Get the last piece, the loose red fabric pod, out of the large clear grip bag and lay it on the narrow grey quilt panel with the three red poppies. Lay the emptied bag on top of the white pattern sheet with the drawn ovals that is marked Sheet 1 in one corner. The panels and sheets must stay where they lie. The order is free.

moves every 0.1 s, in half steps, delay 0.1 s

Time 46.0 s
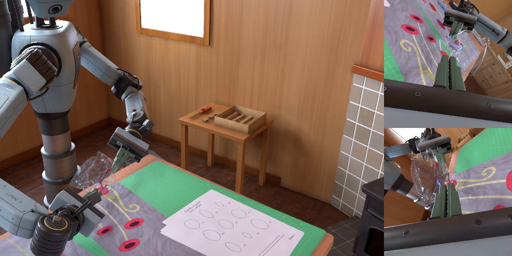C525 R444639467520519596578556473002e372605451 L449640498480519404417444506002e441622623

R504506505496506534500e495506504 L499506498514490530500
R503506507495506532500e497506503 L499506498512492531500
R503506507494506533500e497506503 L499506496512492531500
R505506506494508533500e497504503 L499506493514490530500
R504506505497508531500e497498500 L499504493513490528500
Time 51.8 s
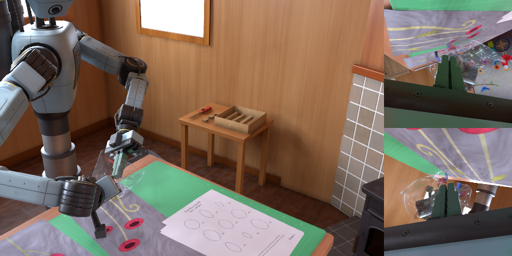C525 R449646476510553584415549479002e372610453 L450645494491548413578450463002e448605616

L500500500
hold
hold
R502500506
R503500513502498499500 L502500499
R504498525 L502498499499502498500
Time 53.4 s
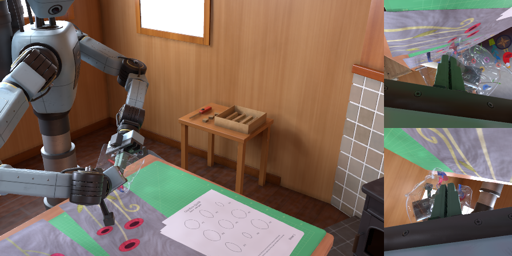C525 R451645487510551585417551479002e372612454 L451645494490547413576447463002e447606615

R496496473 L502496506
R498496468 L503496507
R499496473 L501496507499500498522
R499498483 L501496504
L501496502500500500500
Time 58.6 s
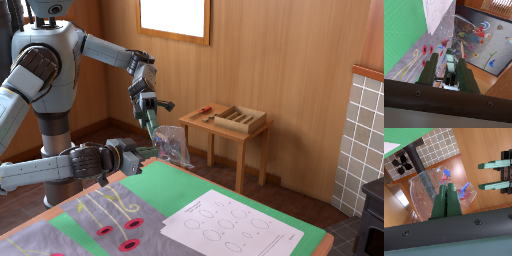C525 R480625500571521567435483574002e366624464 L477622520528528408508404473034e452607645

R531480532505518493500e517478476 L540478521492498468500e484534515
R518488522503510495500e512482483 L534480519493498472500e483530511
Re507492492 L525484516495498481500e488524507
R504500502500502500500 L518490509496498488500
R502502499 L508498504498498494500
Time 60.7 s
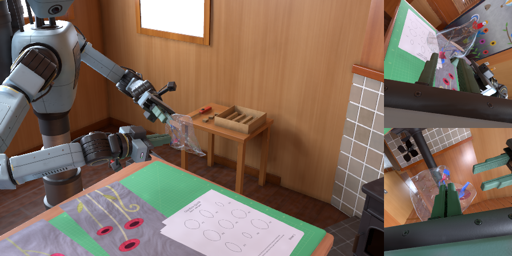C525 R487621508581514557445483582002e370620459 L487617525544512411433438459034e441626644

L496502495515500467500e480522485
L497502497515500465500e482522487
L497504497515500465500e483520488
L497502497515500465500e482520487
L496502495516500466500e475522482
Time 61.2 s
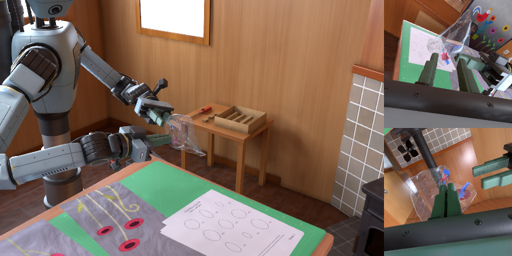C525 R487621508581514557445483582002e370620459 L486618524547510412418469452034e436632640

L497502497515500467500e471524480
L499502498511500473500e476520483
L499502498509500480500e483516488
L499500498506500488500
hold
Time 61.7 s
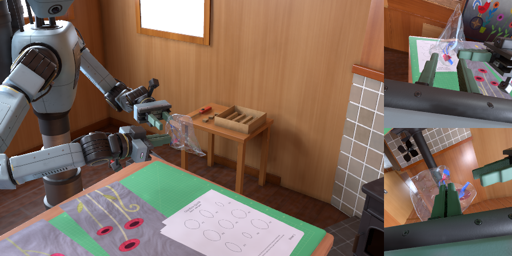C525 R487621508581514557445483582002e370620459 L485618523549507413413498451034e430638636

hold
hold
L505500493
L510500487e498500481
L515498480e495500471
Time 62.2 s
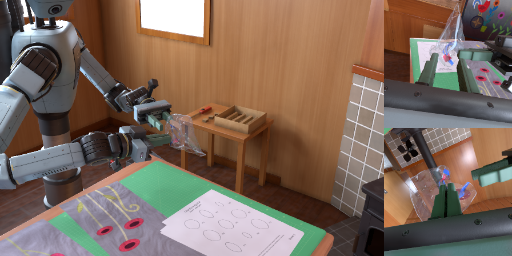C525 R487621508581514557445483582002e370620459 L486618522549507413413500451034e430638635

L517498476e495498465
L515498477e496496470
L511500486500500500496e498498478
L507500492
L502500496500500500487
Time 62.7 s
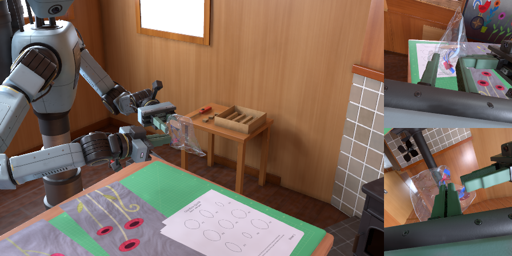C525 R487621508581514557445483582002e370620459 L490618517549507413413500451030e429637628

hold
L498500501500500500492
L500500500500500500492
L500500500500500500495
L500500500
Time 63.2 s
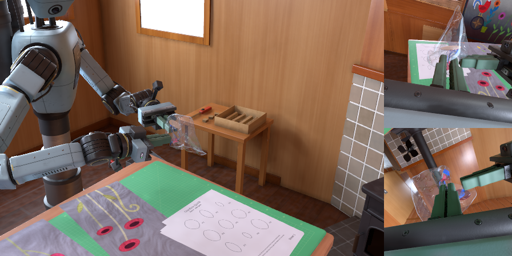C525 R487621508581514557445483582002e370620459 L490618516549507413413500451004e429637627

hold
hold
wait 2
L495494504
L491488508
L486482511
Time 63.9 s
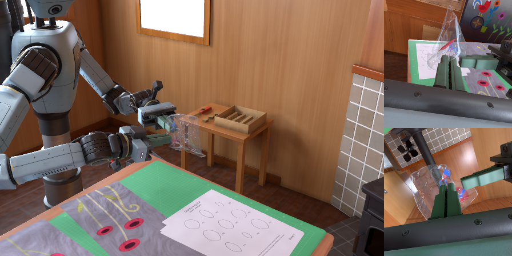C525 R488621508581514557445483582002e370620459 L489617517549507413413500451002e429637628

L481478515
L478474518
L480472516
L484476515
L489480514
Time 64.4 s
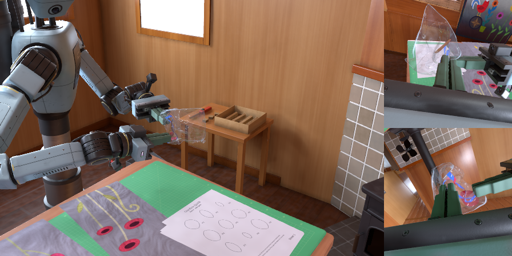C525 R487620509580514558444483581002e371620459 L484612519549508413413500451002e427639629

L493484511
hold
hold
hold
hold
R491512482 L492498499
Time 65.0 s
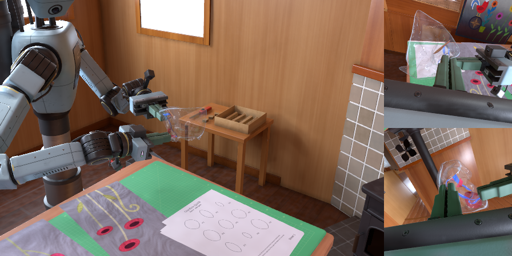C525 R487620509580513558444483581002e371620459 L483611520549508413413500451002e427639629

R480520472 L482506491497502500500
R471526464 L477510485497504500500
R466530458 L476512483496506498500
R463532458 L475514482496506498500
R463532458 L475512482496504498500
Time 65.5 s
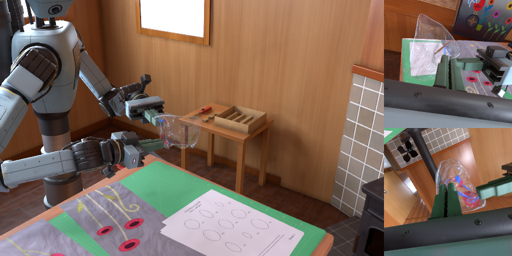C525 R481624503580513559443483581002e363625466 L479614516546509412411500454002e425640627

R467528460 L480508485497504497500
R474524465 L485504491
R486518473 L492498499
hold
hold
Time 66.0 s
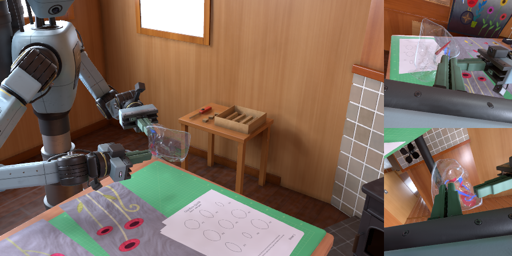C525 R474629497580513559443483580002e356628473 L473618511542509410409500458002e423641625

hold
R499500496e495500504
R499494506
R498492507
R498496504501502502528 L501496507497500500500
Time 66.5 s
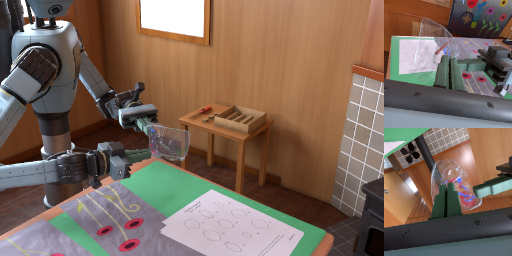C525 R474628498580513558444483581002e355628473 L474618511543508410410501457002e423641625

R499498498 L501498504
R495498497
R487498490
R477500485
R467506485
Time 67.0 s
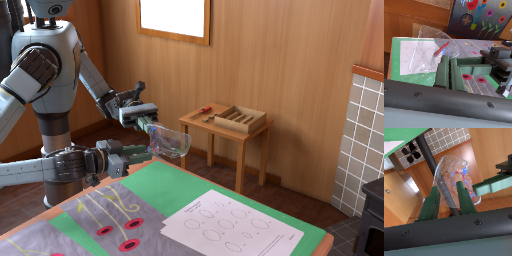C525 R472627498581514558445482581030e354627473 L474617512543507410410500457002e423642626

R460510491
R464514500
R473514509
R486508508
hold
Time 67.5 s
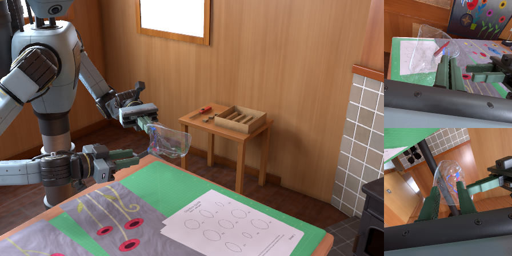C525 R464630496581514558445482581030e346627480 L474617512543507410410500457002e423642626

hold
hold
R503498510502504499500
R506496526506510501500
R510494544508514504500
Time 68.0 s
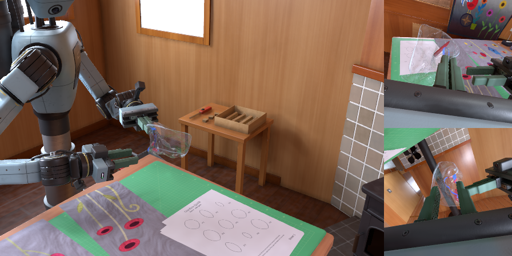C525 R463630499582513556446482582030e345627482 L474617512543507410410500457002e423642626

R510490551510518502500e488492507
R510490544510516500500
R505492532507512499500
R503496516
hold
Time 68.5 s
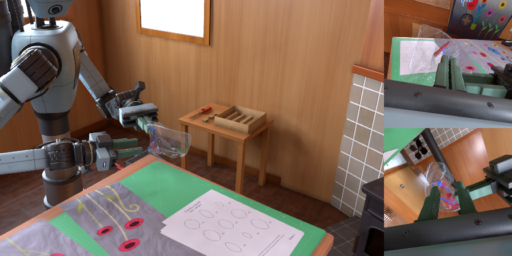C525 R466628510588510546458475587030e342625483 L474617512543507410410500457002e423642626

hold
R490498500477498488518 L504500502491498520500
R482494499453498476500 L508500507481496541500
R479494499438496468500 L509500508474496554500e473512483
R483496498429496463500 L509500508469494561500e470512478
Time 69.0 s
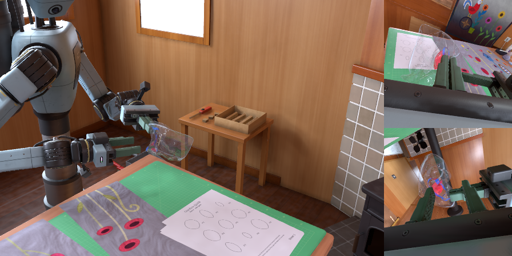C525 R463627510589510545455500589048e340626486 L475617513543507410412478457002e420643624

R489496496422496458500 L512502508469494566500e463514470
R489496496418496456500 L513502510467494570500e458512464
R490496498415496455500 L512500508465494572500e470506473
R493496501415496455500 L512500508466494569500e487502487
R496498501419496457500 L515500509469494566500e500500500
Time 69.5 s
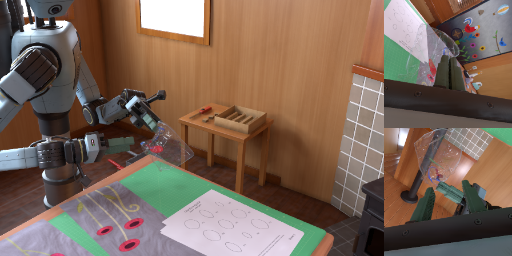C525 R460626509590507543467575557048e338632501 L478617515543507410449419470002e411646617

R498498501425496461500 L512502508469494564500e507498505
R498498501433496464500 L511500507472494558500e509498508
R500500500443498471500 L508500507476496547500e509498508
R500500500466498484500 L505500503486498527500e505498503
hold
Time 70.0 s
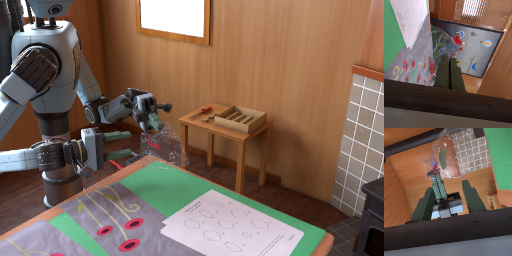C525 R459626509590504543496600500048e340637510 L481617517543507410498400492002e413645618

L500500500
hold
hold
R497508493498500504476 L499500496511502476500
R495516484496498508500 L498502491524506450500
R501522482495496509500 L498504488533508432500
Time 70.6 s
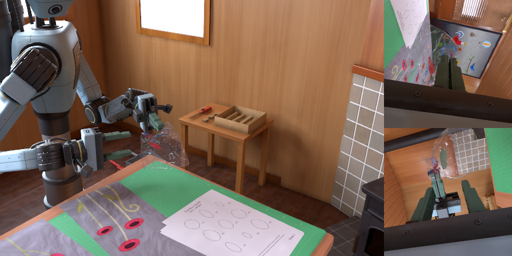C525 R459626508590505543496600498040e340636510 L481617517543506410493401489002e414645619

R509524485493496511500 L497504487535508423500
R519524492494496512500 L496504485539508417500e557470539
R529524495494496512500 L496506485539508415500e555466533
R540518499495496509500 L497506487540508416500e535476518
R545510502495496509500 L496506488538508420500e515488503
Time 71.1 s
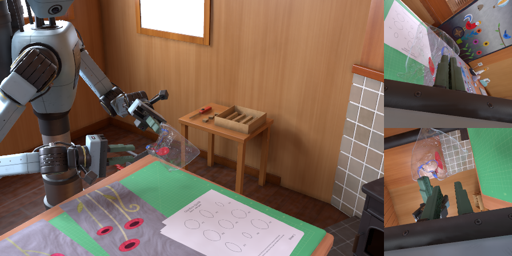C525 R462632505587516546486599492024e343636500 L480619513541506409429439464002e428638629

R548504505493496511500 L496504488533508430500e505494496
R545500508493496511500 L498502491526506440500e506494498
R529498505498498507500 L499502496515504465500e507494499
L499502498506502488500
hold
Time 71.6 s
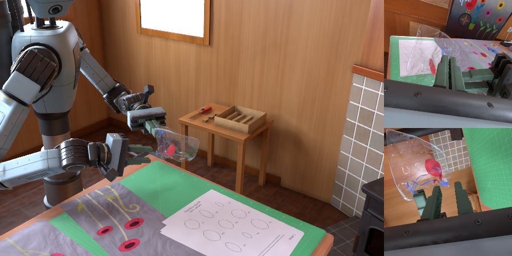C525 R474634506584526548478597487024e355638487 L479620511540507408408499460002e430636629

hold
hold
hold
R508500507500500500496
R517502512
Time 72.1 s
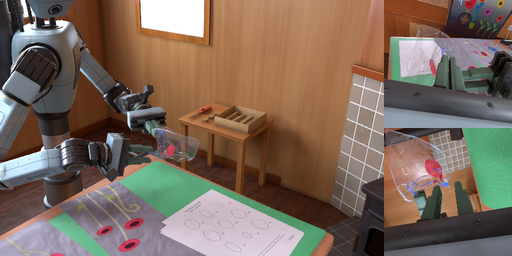C525 R474634506584526548477597487024e355638487 L479620511539507408408500460002e431636629

R525504516
R527504517
R523504515
R516504510500500500494
R508502504
